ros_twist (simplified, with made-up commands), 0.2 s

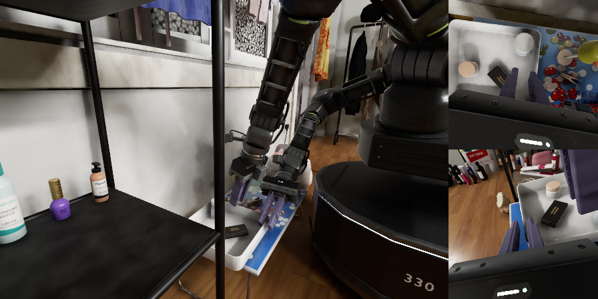R 331 342 192, -8 87 -48, 100 9 1, 16. L 423 348 236, 31 -1 -95, -1 -100 1, 22. Camera 95 827 553, 59 -76 -28, -79 -62 0

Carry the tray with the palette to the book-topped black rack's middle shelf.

right_twist: {linear: {x: 0.000, y: 0.000, z: 0.000}, angular: {x: 0.00, y: 0.00, z: 0.00}}
right_gripper: {position: 0.016}
left_twist: {linear: {x: 0.052, y: -0.104, z: -0.049}, angular: {x: 0.01, y: 0.27, z: 0.33}}
left_gripper: {position: 0.022}
